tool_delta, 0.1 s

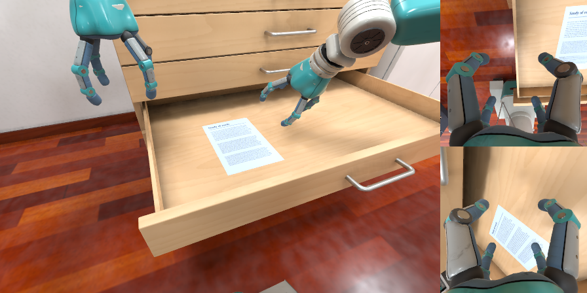R 162 227 447, -28 84 46, -8 46 -89, 99, tips 0 -56 123, 56 0 123, 0 56 123, -56 0 123. L -162 130 321, -1 100 -1, 48 1 88, 99, tips 0 56 123, 55 0 123, 0 -56 123, -56 0 123. Camera 607, 0 64 77, 100 0 0

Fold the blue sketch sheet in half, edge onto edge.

R464510519486506491500t500500500i500500500m500500500r500500500 L512501508500500494499t500500499i500500500m500500500r500500500
